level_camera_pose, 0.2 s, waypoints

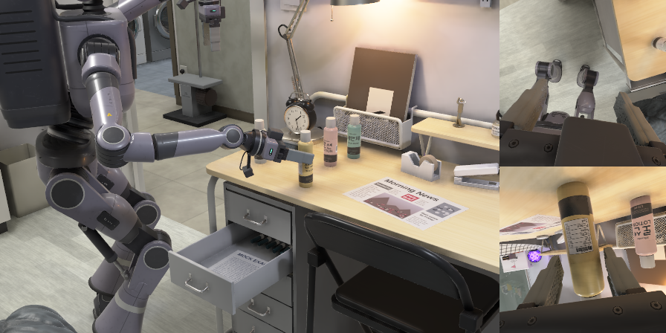R 123 580 1498, 93 33 18, -19 0 98, 56. L -133 358 1905, 0 100 0, 28 0 -96, 94. Camera 944, -1 38 93, 100 4 0
R531645625593533518481500598056 L467590726500600500528500404094

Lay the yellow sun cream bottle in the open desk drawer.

R532645625593533518481500598056
